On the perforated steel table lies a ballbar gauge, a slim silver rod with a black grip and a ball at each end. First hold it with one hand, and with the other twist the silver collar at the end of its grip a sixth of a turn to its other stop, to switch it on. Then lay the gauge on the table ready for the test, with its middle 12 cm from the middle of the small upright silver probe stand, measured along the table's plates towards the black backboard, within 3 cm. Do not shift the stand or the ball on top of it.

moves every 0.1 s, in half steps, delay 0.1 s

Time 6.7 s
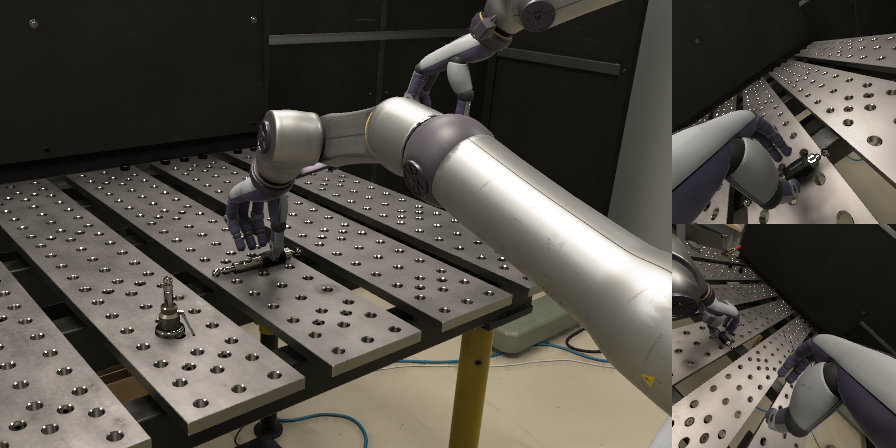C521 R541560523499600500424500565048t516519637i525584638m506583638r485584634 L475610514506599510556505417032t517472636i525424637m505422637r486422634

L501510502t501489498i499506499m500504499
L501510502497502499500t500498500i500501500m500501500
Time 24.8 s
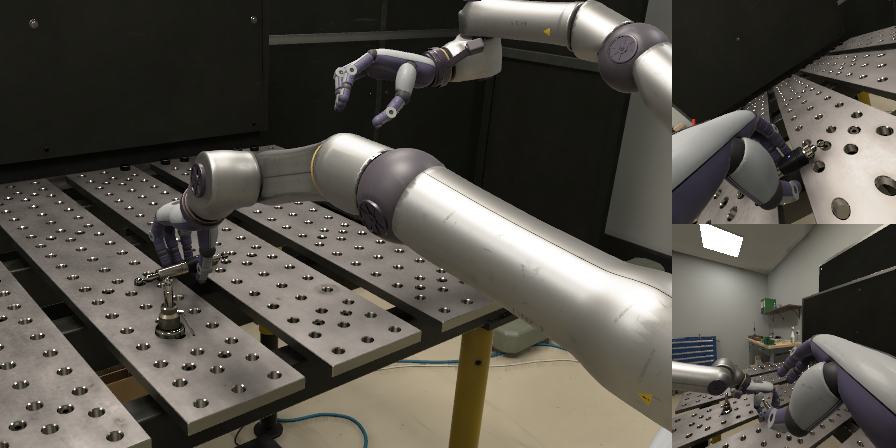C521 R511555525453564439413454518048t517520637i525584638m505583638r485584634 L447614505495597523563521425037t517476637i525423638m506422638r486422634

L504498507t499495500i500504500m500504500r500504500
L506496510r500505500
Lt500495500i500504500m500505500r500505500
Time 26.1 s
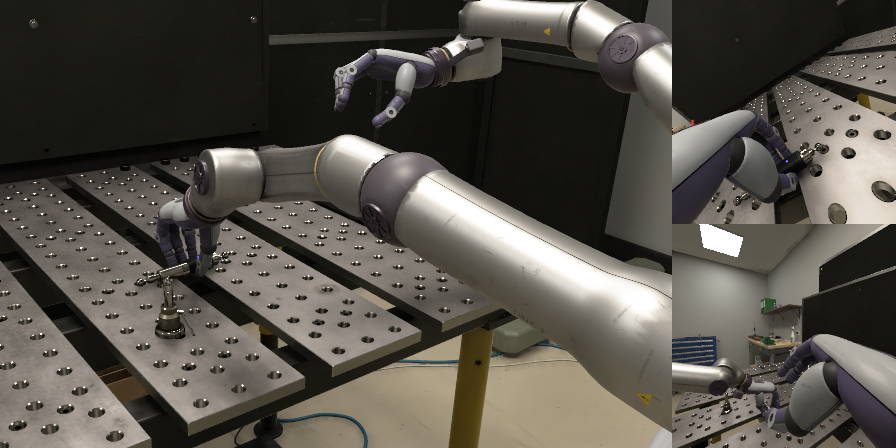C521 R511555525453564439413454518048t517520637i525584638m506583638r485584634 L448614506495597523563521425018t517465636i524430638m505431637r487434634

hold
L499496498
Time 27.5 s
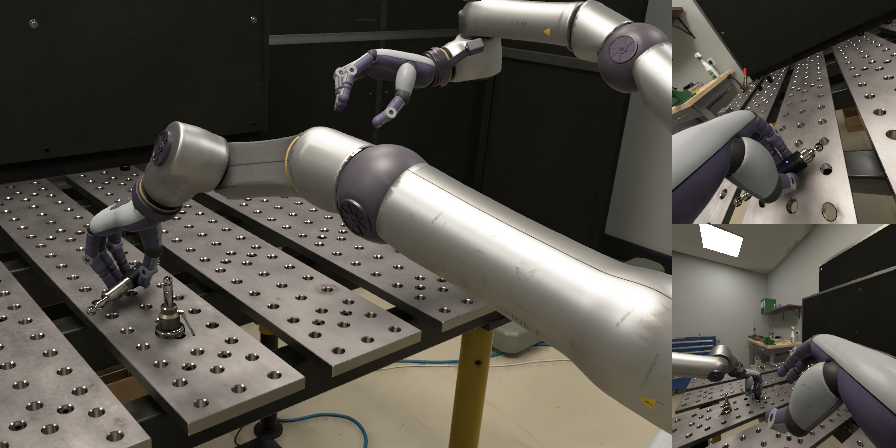C521 R511555525453564439413454518048t517520637i525584638m506583638r485584634 L429611483499599516592507462018t517466637i524431638m505432637r487434634

hold
hold
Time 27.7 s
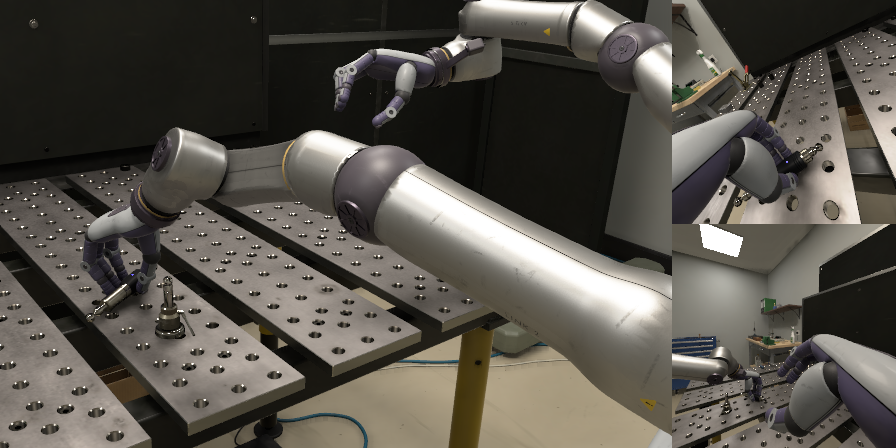C521 R511555525453564439413454518048t517520637i525584638m505583638r485584634 L429612482499599516593507463018t517466637i524431638m506432637r487434634

hold
L500504500
L500510500
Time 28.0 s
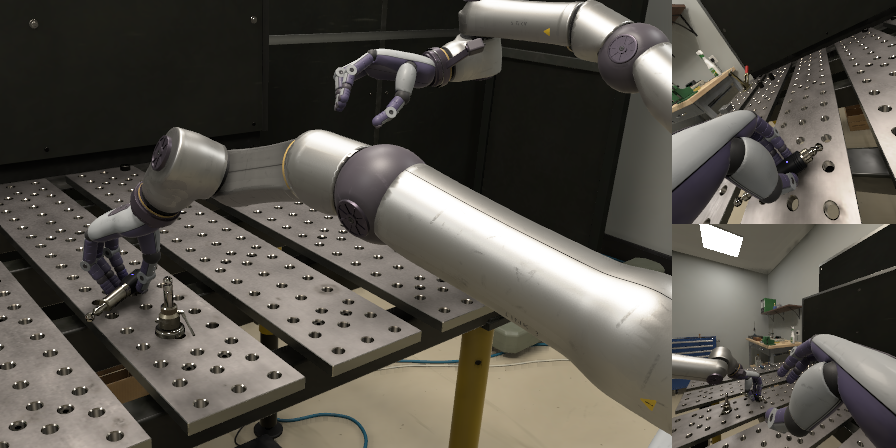C521 R511555525453564439413454518048t517520637i525584638m505583638r485584634 L429611482499599516593507463018t517466637i524431638m505432637r487434634

L500512500
L500510500t501473490
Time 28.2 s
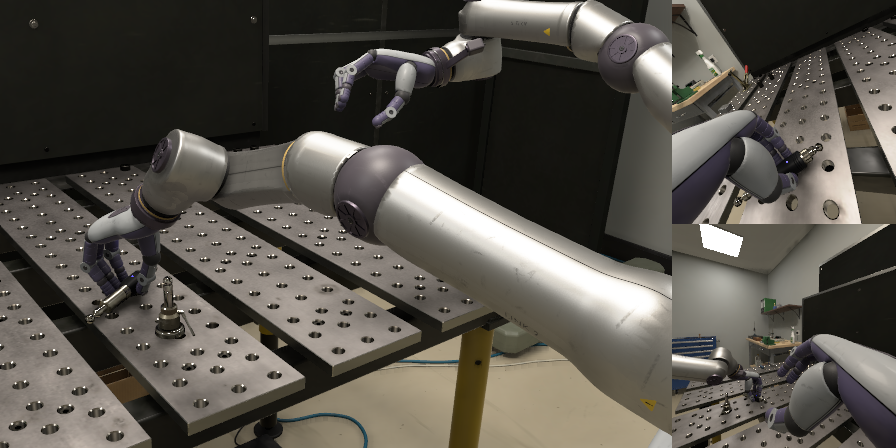C521 R511555525453564439413454518048t517520637i525584638m506583638r485584634 L429613482499599516592507463018t517466637i524431638m506432637r487434634

L500510500
L500512500
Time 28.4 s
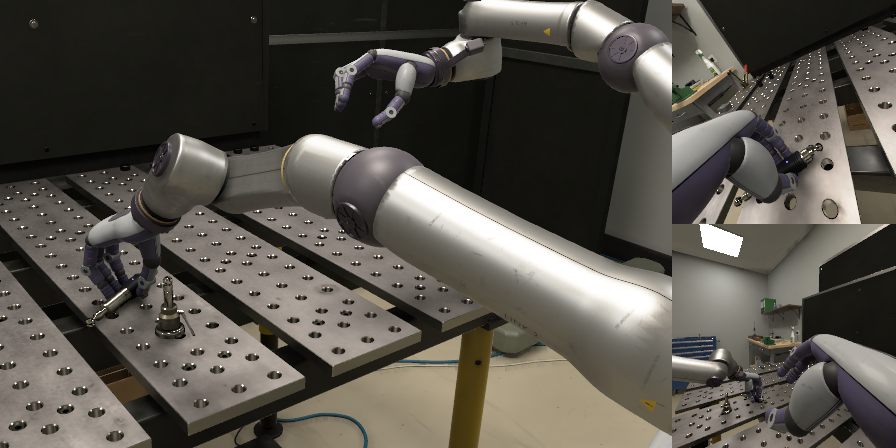C521 R511555525453564439413454518048t517520637i525584638m506583638r485584634 L429614482499599516592507463018t517466637i524431638m505432637r487434634

L500500500
hold
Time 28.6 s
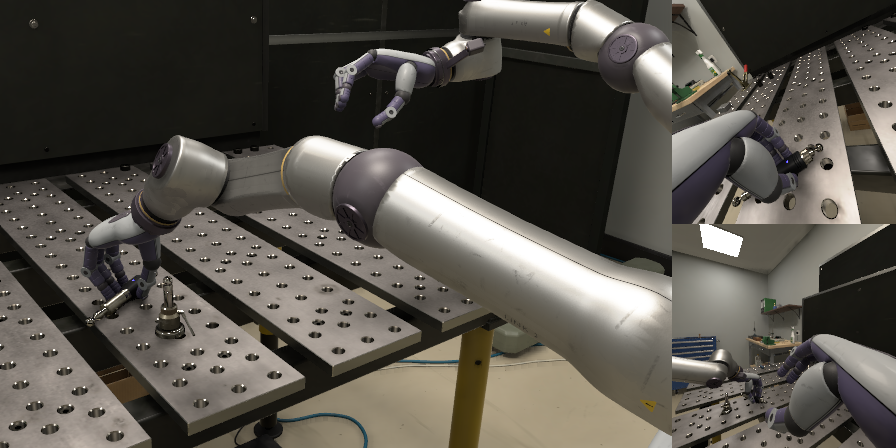C521 R511555525453564439413454518048t517520637i525584638m505583638r485584634 L429614483498599516592508463018t517466637i524431638m505432637r487434634

hold
hold
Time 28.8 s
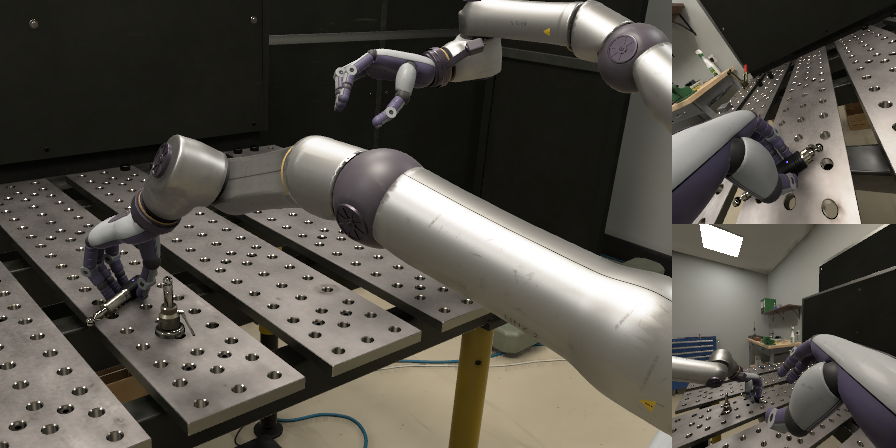C521 R511555525453564439413454518048t517520637i525584638m505583638r485584634 L429614483499599516592507463018t517466637i524431638m505432637r487434634

hold
Lt500472489m500506498
Lt500475490i499514495m500505498
Lt500488497i500506498m500502499r500502499
Lt500501500i500499500m500500499r500499500
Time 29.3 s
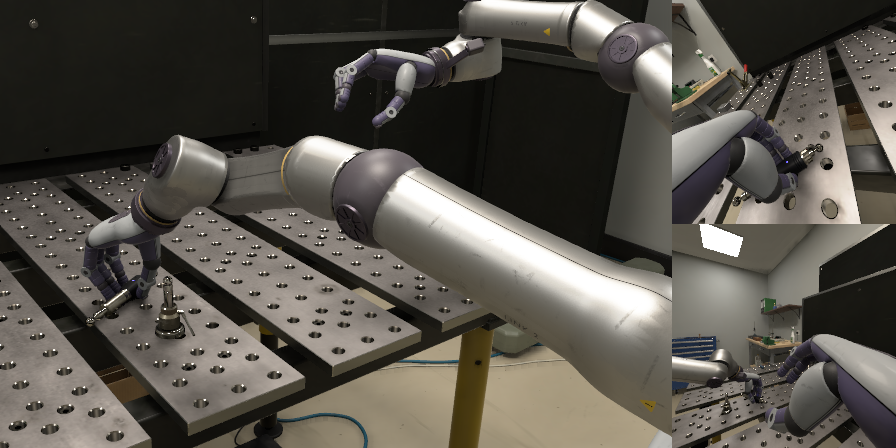C521 R511555525453564439413454518048t517520637i525584638m505583638r485584634 L429614483499599516592507463018t517466637i524431638m506432637r487434634

Lt500501500m500499500
Lt500501500i500499500m500498500r500498500
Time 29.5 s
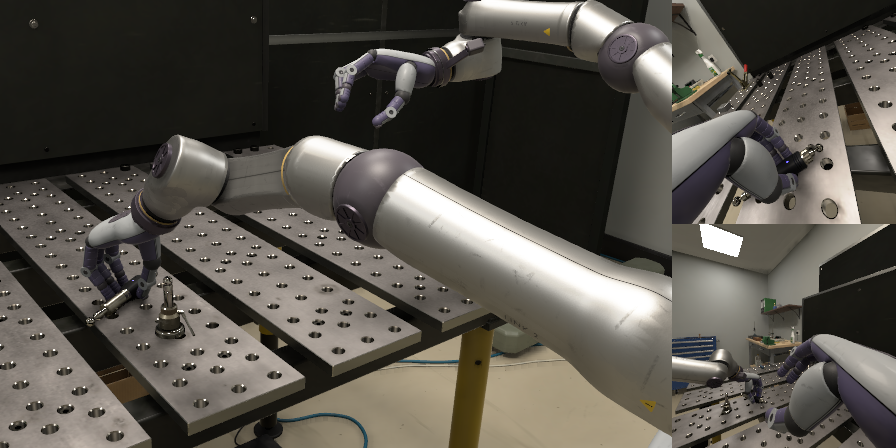C521 R511555525453564439413454518048t517520637i525584638m505583638r485584634 L429614483499599516592507463020t517467637i524430638m505431637r487434634

Lt500501500i500498500m500498500r500498500
Lt500503500i500496500m500496500r500496500
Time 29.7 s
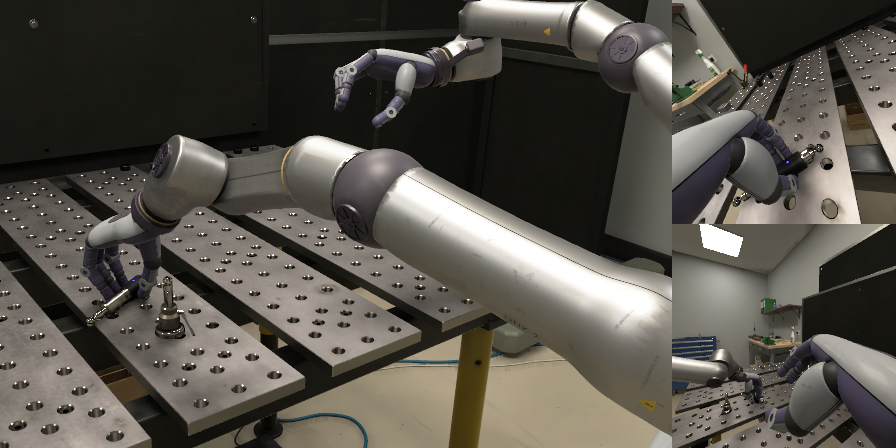C521 R511555525453564439413454518048t517520637i525584638m506583638r485584634 L429614483499599516592507463022t517468637i524429638m506430637r487433634

Lt500505499i500496500r499492500
Lt500503500i500498500m500497501
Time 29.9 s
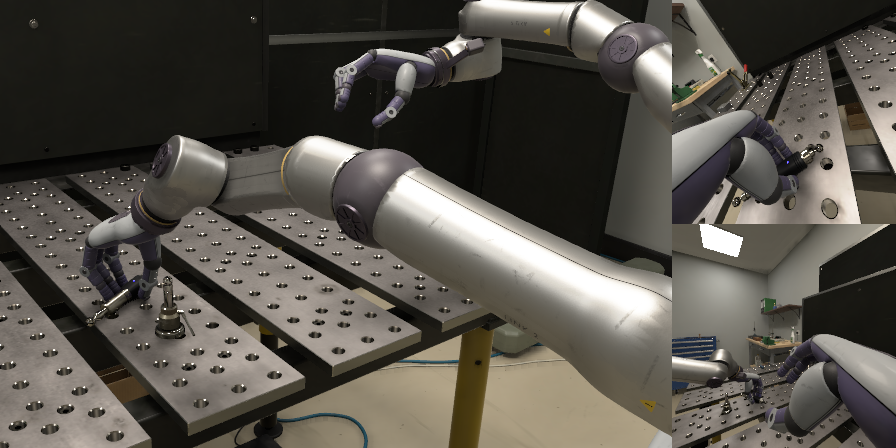C521 R511555525453564439413454518048t517520637i525584638m505583638r485584634 L429614483499599516592507463024t517469637i524428638m505429637r487431634

hold
hold
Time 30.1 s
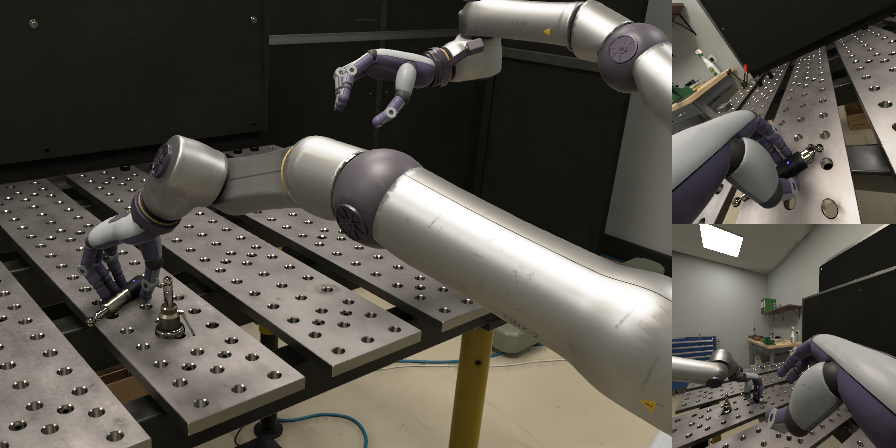C521 R511555525453564439413454518048t517520637i525584638m506583638r485584634 L429614483499599516592507463030t517472636i525425638m505427637r486426634

L500490500m500499500
L502476499
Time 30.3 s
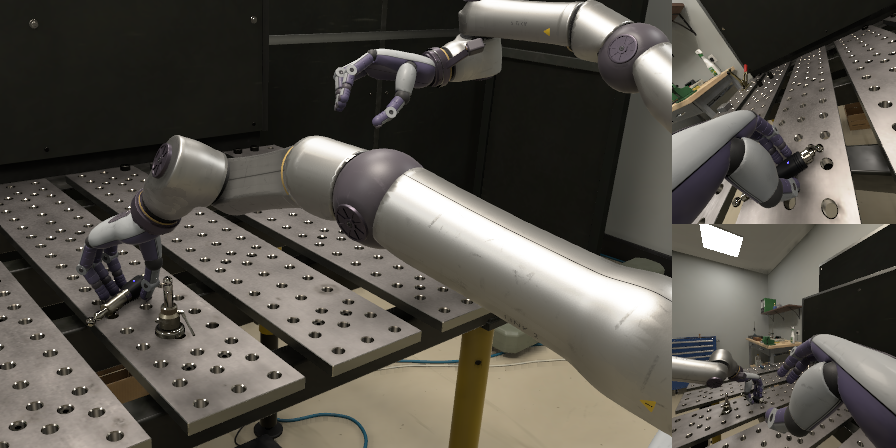C521 R511555525453564439413454518048t517520637i525584638m506583638r485584634 L429614483499599516592507463031t517473637i525425638m506425638r486424634

L503454498
L507432496
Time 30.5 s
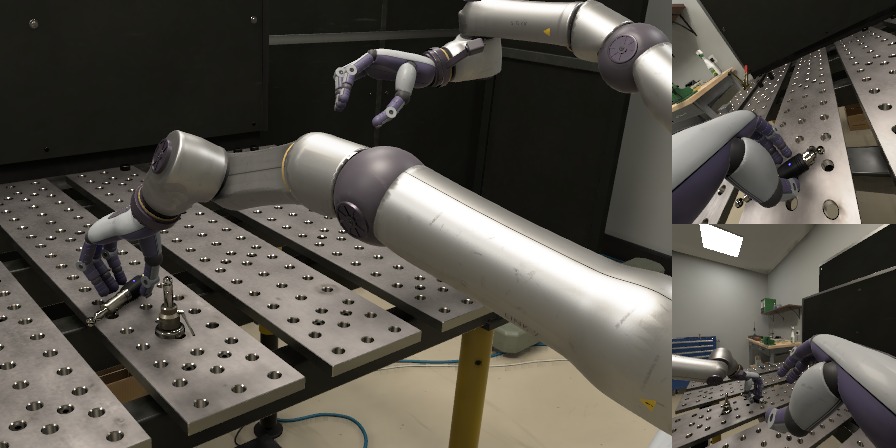C521 R511555525453564439413454518048t517520637i525584638m505583638r485584634 L429611482499599516592507463031t517473637i525425638m506425638r486424634

L510414490
L516408484
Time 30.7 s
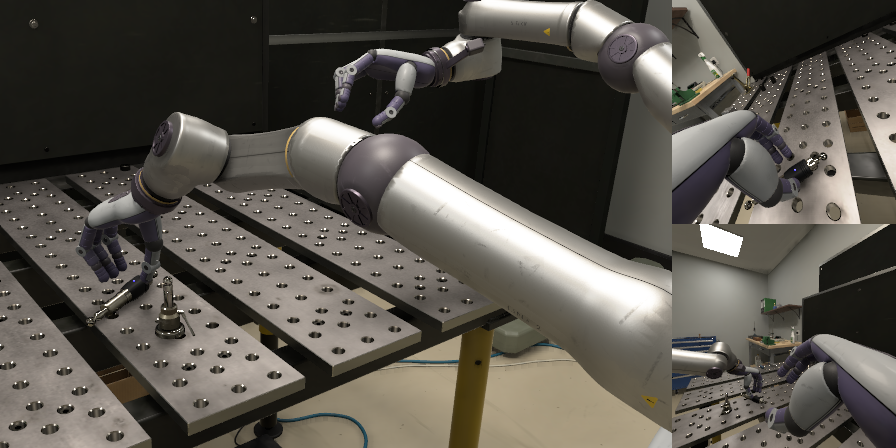C521 R511555525453564439413454518048t517520637i525584638m506583638r485584634 L429607482499599516592507463031t517473637i525425638m506425638r486424634

L521416481
L521426481
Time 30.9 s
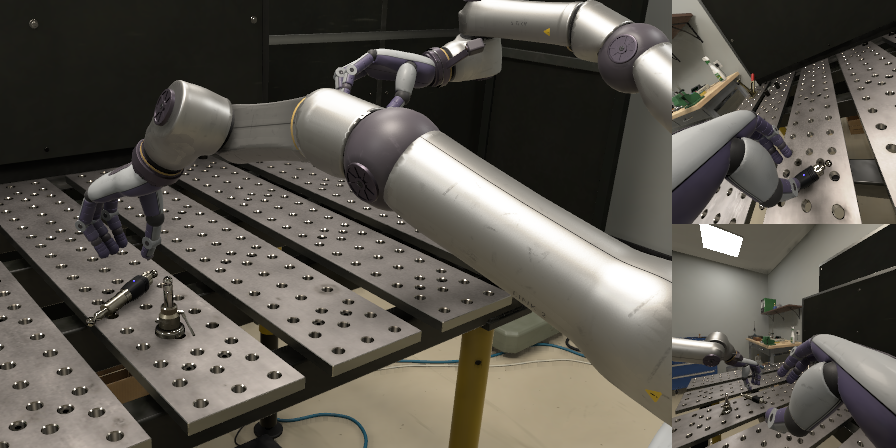C521 R511555525453564439413454518048t517520637i525584638m505583638r485584634 L431595480498599516592508463031t517472637i525425638m505425638r486424634

L515456487
hold
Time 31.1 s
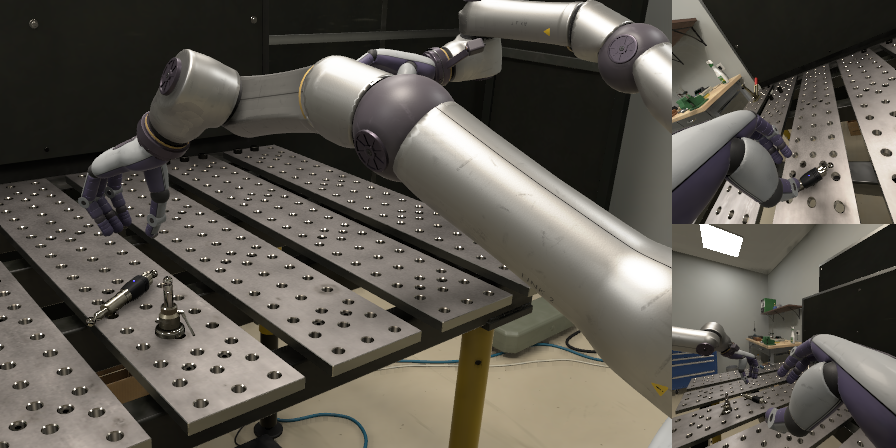C521 R511555525453564439413454518048t517520637i525584638m506583638r485584634 L433586478498599516592508463031t517472637i525425638m505425638r486424634

L502498499
hold
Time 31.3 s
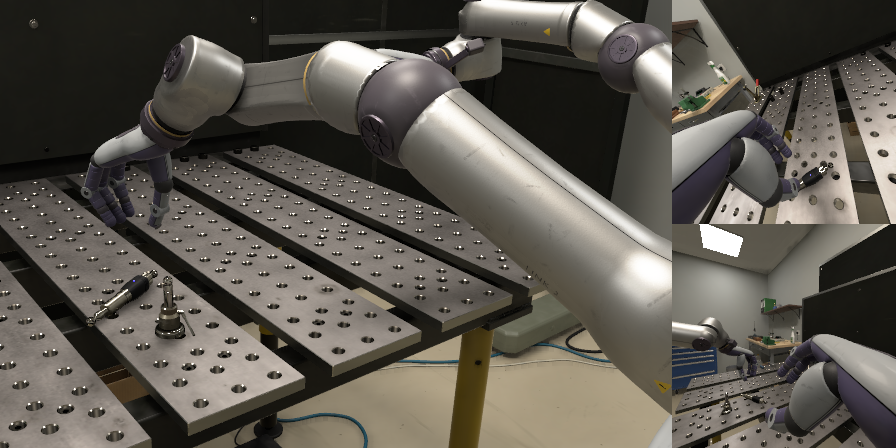C521 R511555525453564439413454518048t517520637i525584638m505583638r485584634 L435584478498599516592507463031t517472637i525425638m506425638r486424634

hold
hold
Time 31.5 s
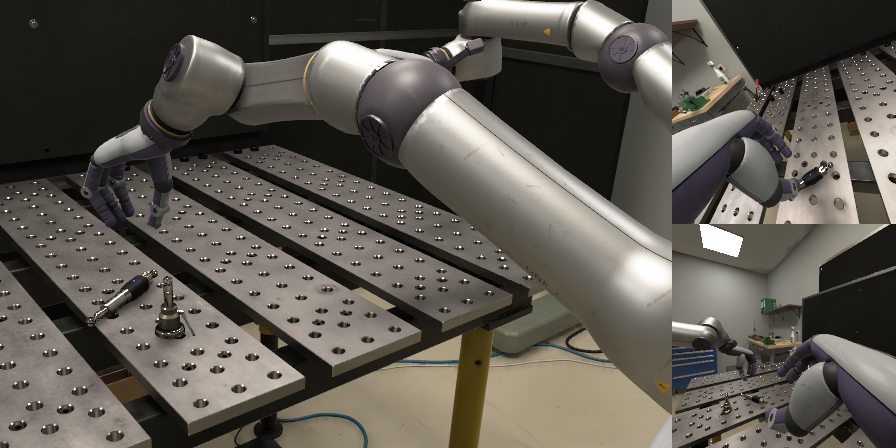C521 R511555525453564439413454518048t517520637i525584638m506583638r485584634 L435584478499599516592507463031t517472637i525425638m506425638r486424634

hold
hold
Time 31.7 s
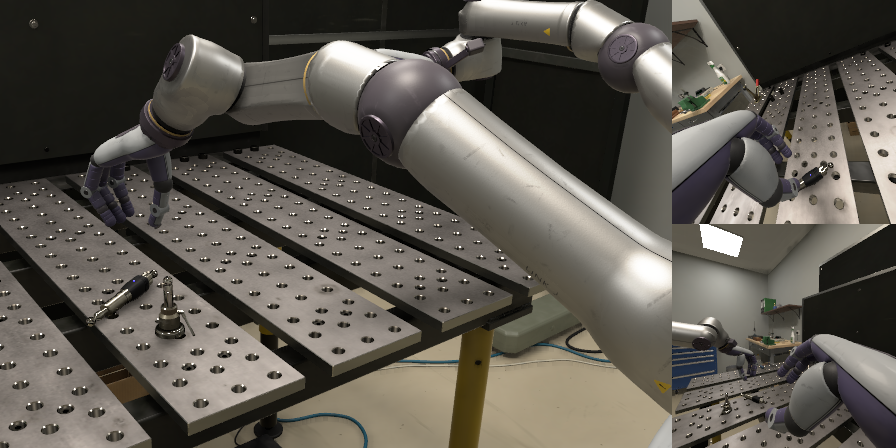C521 R511555525453564439413454518048t517520637i525584638m505583638r485584634 L435584478499599516592507463031t517472637i525425638m505425638r486424634

hold
hold
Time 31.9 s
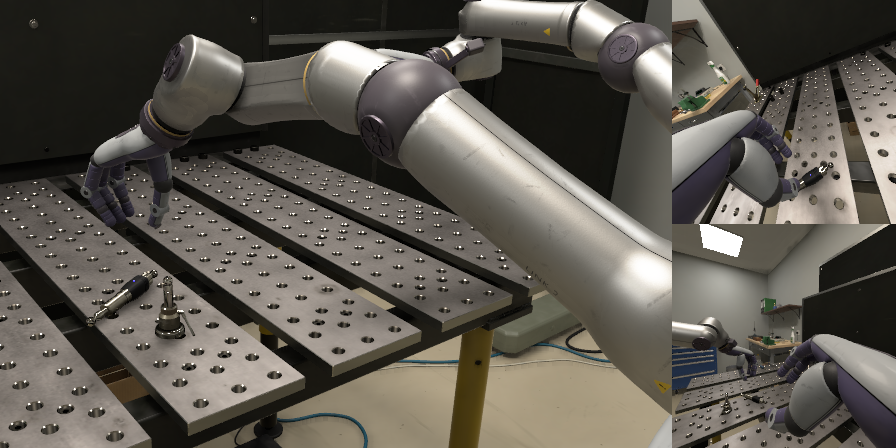C521 R511555525453564439413454518048t517520637i525584638m506583638r485584634 L435584478499599516592507463031t517473637i525425638m506425638r486424634

hold
hold
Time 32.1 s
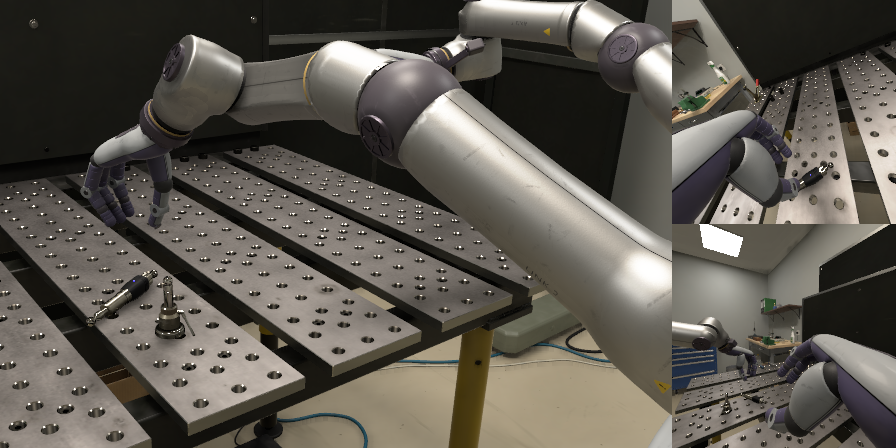C521 R511555525453564439413454518048t517520637i525584638m506583638r485584634 L434584478499599516592507463031t517472637i525425638m505425638r486424634

done
